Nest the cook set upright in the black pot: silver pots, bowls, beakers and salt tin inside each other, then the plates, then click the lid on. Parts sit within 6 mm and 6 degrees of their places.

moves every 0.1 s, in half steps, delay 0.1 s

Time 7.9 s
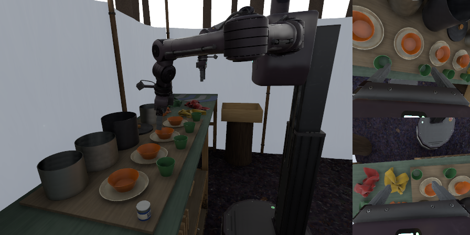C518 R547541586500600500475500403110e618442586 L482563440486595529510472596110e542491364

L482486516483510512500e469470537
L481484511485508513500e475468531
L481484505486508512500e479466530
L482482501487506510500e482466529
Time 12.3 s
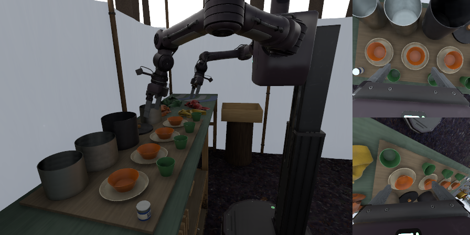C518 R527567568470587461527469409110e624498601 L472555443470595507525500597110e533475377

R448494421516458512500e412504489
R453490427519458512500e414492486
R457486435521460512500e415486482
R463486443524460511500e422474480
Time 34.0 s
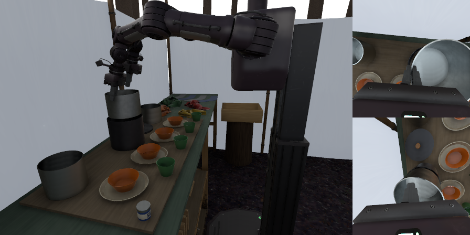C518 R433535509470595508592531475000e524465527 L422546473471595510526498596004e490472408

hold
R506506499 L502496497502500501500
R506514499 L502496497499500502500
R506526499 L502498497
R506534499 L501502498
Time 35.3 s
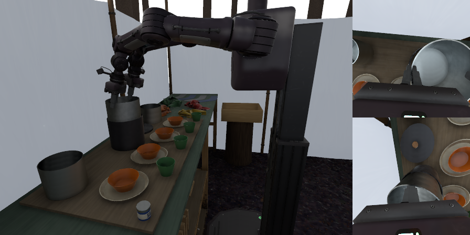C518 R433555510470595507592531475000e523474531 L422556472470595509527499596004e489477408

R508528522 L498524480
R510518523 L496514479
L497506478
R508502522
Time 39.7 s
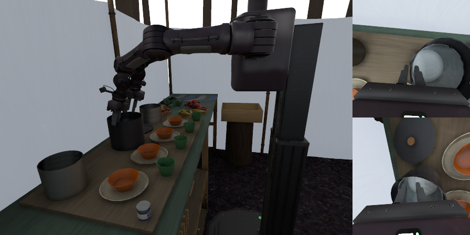C518 R433569510469595508590532471024e522482530 L422574471470595509528500596016e489486410

R520490559490534503500 L503470502490524503500
R522500566492534504500 L503476502490528503500
R522502566492536504500 L504476501492528501500
R521498564492536504500 L504474501492528501500
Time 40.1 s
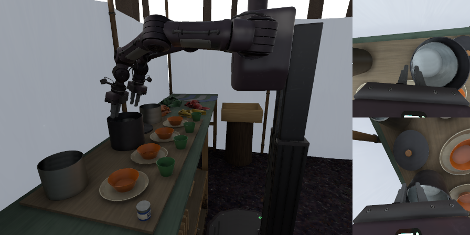C518 R436565522469595510578531446024e526480540 L422566471470595508544506590016e489481410

R522500563492534504500 L504476501492528504500
R522500563491534505500 L504476501492528504500
R522500566491536505500 L504476501490528503500
R522500566492536504500 L506476502490528503500
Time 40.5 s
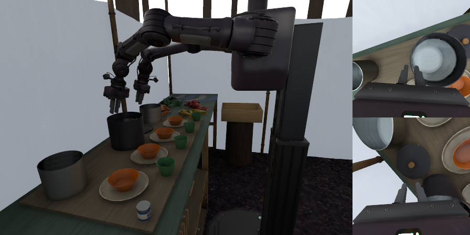C518 R441565536469594512559529425024e532482550 L422561472470595509562513577016e490477410

R521500564492534504500 L506476502490528503500
R522500563490534503500e514506518 L504476501490528503500
R522500563490536503500e513504515 L504476501492528501500
R520498562491536505500e515506517 L506476502493528502500
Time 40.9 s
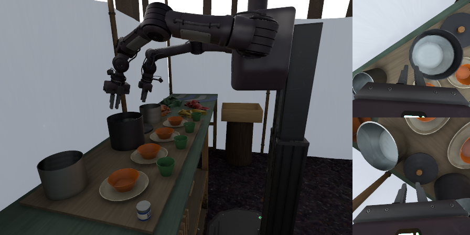C518 R444565549470594513539525411024e537484557 L422556473470595508576519563016e491472411

R522500563492534504500 L506476502492528504500
R522498563492534504500 L504476501490528503500
R522498563492536504500 L503474502490528503500
R520500562492536504500 L506476502492526501500
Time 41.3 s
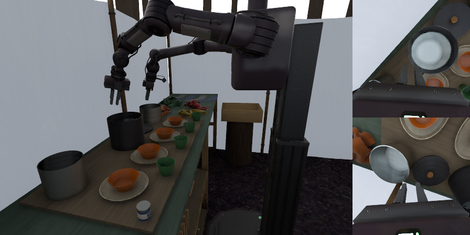C518 R449566566471595515509518402024e542485562 L423551474470595508588524540016e492468412

R520500562492534504500 L504476501492526504500e509484517
R520498562491534505500 L504478501492528504500e509484517
R522498563491536505500 L504476501492528501500
R523498561492536504500 L504474501492528501500
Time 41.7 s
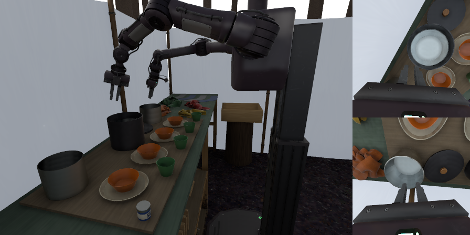C518 R453566581472595516481511402024e546487566 L423546475470595508594528519016e494464414

R522500560492534504500 L504476501490528503500
R522504560492534504500 L504478501490528503500
R520512559492534504500 L504476501492528504500
R519532550495526503500 L504478501493526502500e503500510
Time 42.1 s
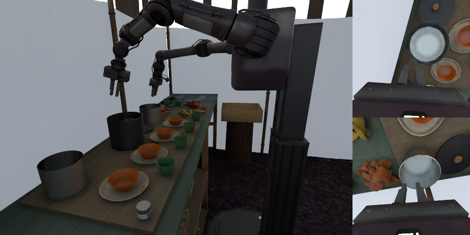C518 R458567595474595517455503411024e548489567 L424541476470595508595530496016e496460416

R516550541498516503500 L506480499493522502500e502504514
R510550523499508502500 L504486498494516501500
R505540507 L504490498497512500500
R504520498 L502494497
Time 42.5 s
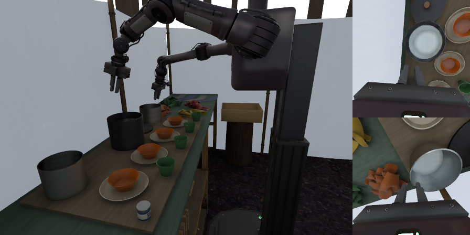C518 R460577605475595517443499418024e546494565 L424536477470595508592531478016e497459416

hold
hold
hold
hold
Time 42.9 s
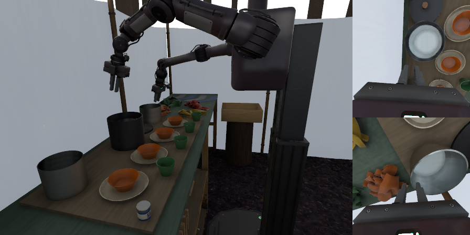C518 R460580606475595517443500418024e545496564 L424536477470595508592531475016e497458416

hold
hold
R503496490 L502500494
R503494490
L504500495
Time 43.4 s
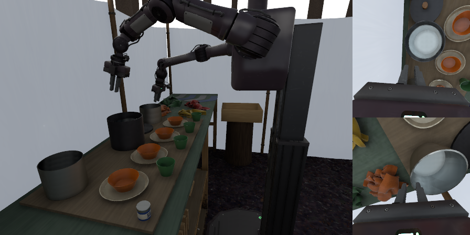C518 R460579605474595517443500418024e545496564 L424536477470595508592531475016e497458416

hold
hold
R505512497 L504498495499500502484
R506526499
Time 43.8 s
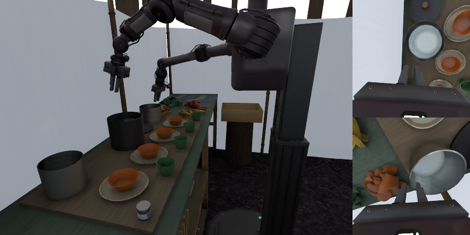C518 R460579605474595517443499418024e545495564 L424536477470595508592531475016e497458416

R506530499 L504498498500500500500
R505530497 L504498498
R505528494 L505498497
R507524495
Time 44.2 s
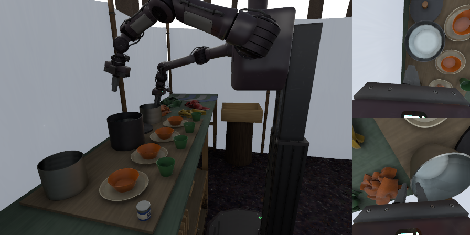C518 R460587605475595517443500418024e544499562 L424536477470595508592531475000e497458416

R505512497
hold
hold
hold
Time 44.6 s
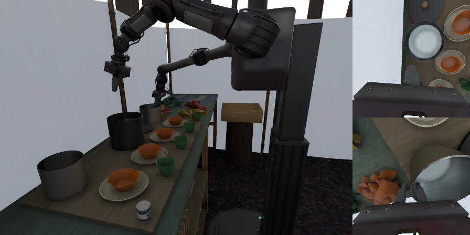C518 R460590606475595517443500418024e542501561 L424536477470595508592531475000e497458416

hold
R507496495
R508496493
hold
R507496495
hold
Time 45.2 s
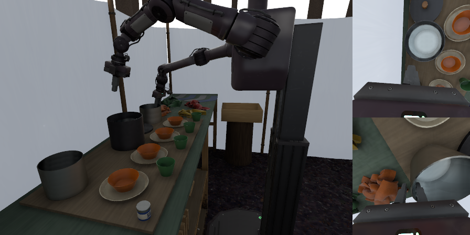C518 R460590605475595517443500418024e543501561 L424536477470595508592531475000e497458416

hold
R505496494500500500476
hold
hold
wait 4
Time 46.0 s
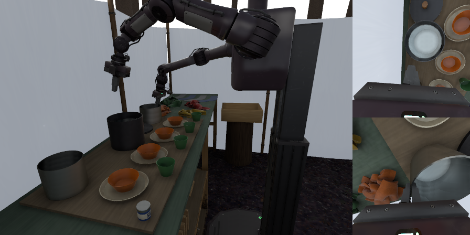C518 R460590605475595517443500418003e543501561 L424536477470595508592531475000e497458416

hold
R507486495
R507468495e497482500
R503450492e502472504
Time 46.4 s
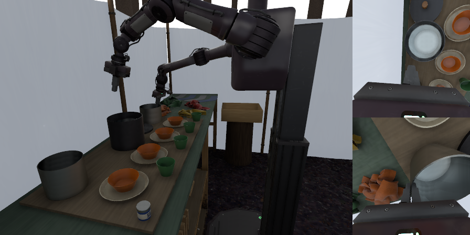C518 R461589606475595518443500418003e543501562 L424536477470595508592531475000e497458416

R503436487
R501432470
R493432451499496502500
R486436433499492502500
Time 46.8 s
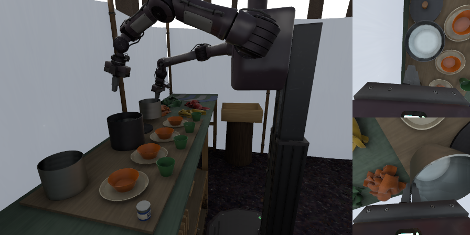C518 R460577603475595518443500418003e547493566 L424536477470595508592531475000e497458416

R482436420499490502500
R481436414497490500500
R479436413497490500500
R480440416499490502500e475472480
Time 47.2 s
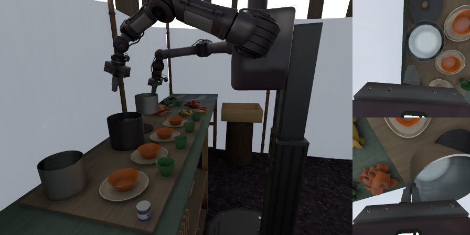C518 R456564587474595516449500414003e547488567 L424536477470595508592531475000e497458416

R479440413499490502500
R481446411499490502500
R477454406499490502500
R475464402499490502500
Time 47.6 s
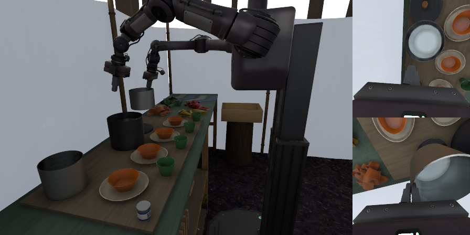C518 R450551568472595514455500410003e544482563 L424536477470595508592531475000e497458416

R474474401499490502500e459476455
R475484399497490500500e460474451
R477490400497490500500
R475494399499490502500
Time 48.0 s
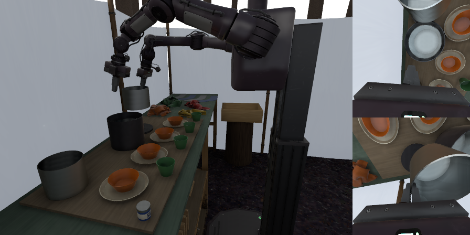C518 R445546549471595512462500408003e536477555 L424536477470595508592531475000e497458416

R476496397499490502500
R477496400499490502500
R477496403499490502500
R481496417497492500500e467488431
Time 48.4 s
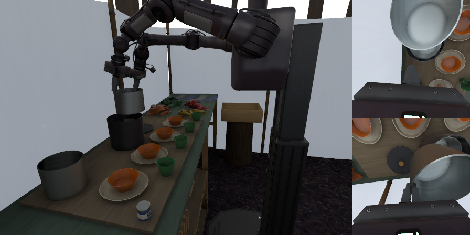C518 R438546525470595509470499405003e528477543 L424536477470595508592531475000e497458416

R488496440e476484443
R495494468499498502500e486490463
R501498488499498502500e492496481
hold
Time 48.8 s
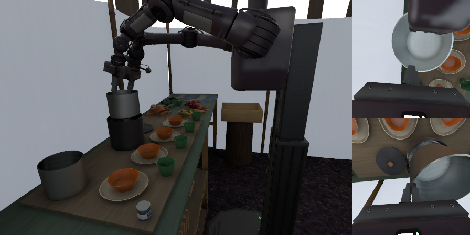C518 R434546511470595507474499404003e523474533 L424536477470595508592531475000e497458416

R504496501
hold
L504502498
R502496501 L504510501
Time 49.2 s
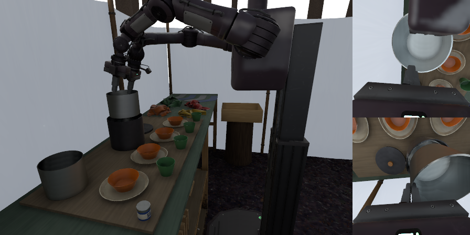C518 R433546511470595507474499403003e524474533 L424536477470595508592531475000e497458416

R500498503 L504520501
R500502503497500500500e495494486 L503530500
R502504501 L502534497
R503506500 L504536495
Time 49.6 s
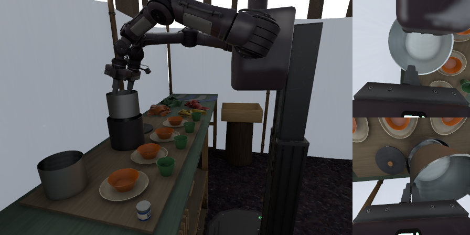C518 R433546512470595507474499403003e523473532 L424540478470595508592531475000e496460417

R506514499 L504538495
R506522499 L502538494
R506530502 L502540491
R505536507 L501540488
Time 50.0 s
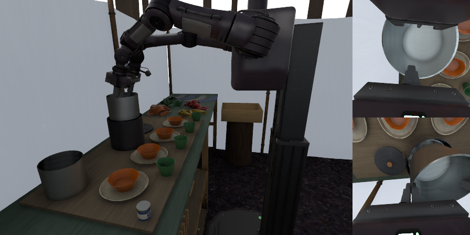C518 R433550512470595507474499403003e523475532 L424549477470595508592531475000e494465416

R507538511 L503540487e488538499
R509536515 L498538483
R509530517 L496532479
R508520519 L497522478
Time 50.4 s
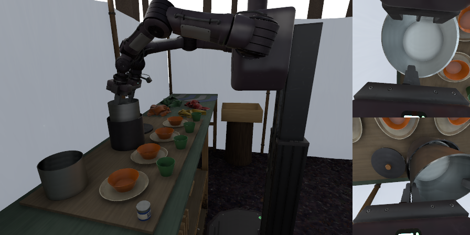C518 R433559512470595506475498403003e523479534 L424558477471595509592531475000e492470414

R510510520 L497512478
hold
L494500478
hold
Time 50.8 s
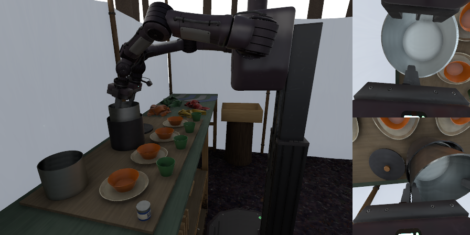C518 R433562512469595505475497403003e523481534 L424562477471595510592531474000e491472414

hold
R507506523503502500519 L494506478
R509514525 L494514478
R509518527 L494520478
R511520529 L496520479
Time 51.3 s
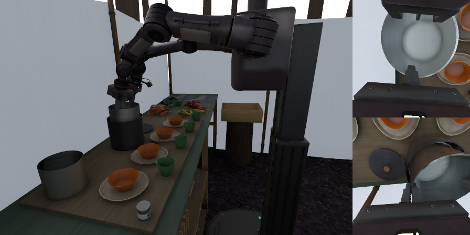C518 R433564512469595506475498403005e523482534 L424563477471595510592531474000e491473414

R509522517 L500520487
R508522516 L499522489
R507524513 L497524488
R509528512 L498526486
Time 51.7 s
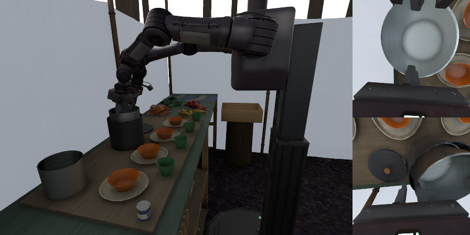C518 R433569514469595505474497403023e523485535 L424569477471595510592531475000e491477415

R506538512 L498534486
R506544512 L498544486
R507548513 L498546486
R506544512e493524479 L498542486
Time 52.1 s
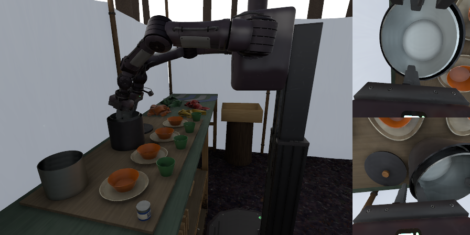C518 R434578514469595505474497403023e523490534 L424577477471595510592531475000e490482417

R506536512 L500534487
R507526511 L498526486
R509518512 L498516486
R507510511 L499508489
